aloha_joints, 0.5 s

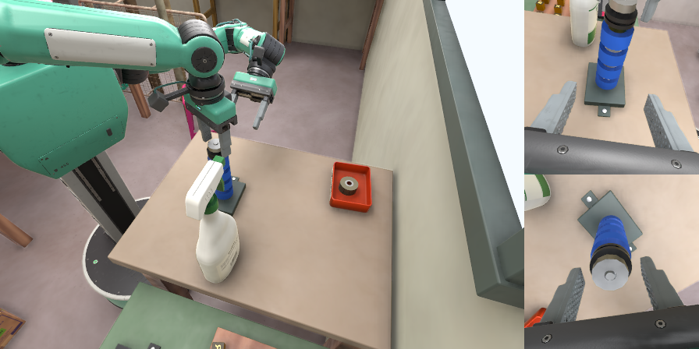R joints 138 -10 -126 72 -28 75 156, 547 141 200, 0 0 -100, -99 16 0, 59. L joints 63 77 -48 117 -50 59 -43, 512 267 167, 23 -84 -50, -97 -26 0, 71. Torso joints 592. Base. Camera 902 -154 614, -40 52 -76, 79 61 0
[1.094, 1.351, -0.833, 2.034, -0.872, 1.025, -0.759, 0.65, 2.415, -0.180, -2.197, 1.263, -0.494, 1.311, 2.726, 0.54, 0.592, 0.000, 0.000, 0.000]

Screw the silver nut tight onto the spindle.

[1.094, 1.352, -0.833, 2.034, -0.872, 1.025, -0.759, 0.65, 2.447, -0.173, -2.164, 1.192, -0.480, 1.411, 2.689, 0.54, 0.592, 0.000, 0.000, 0.000]
